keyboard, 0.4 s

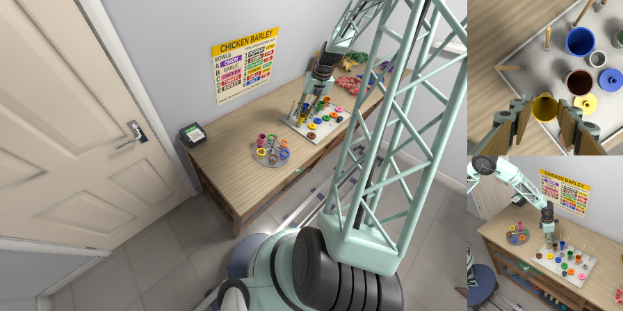R 426 634 760, 0 100 0, 99 0 -11, 43. Base. Camera 736, 0 81 58, 100 0 0

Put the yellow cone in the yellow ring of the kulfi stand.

> r14 s1 x8
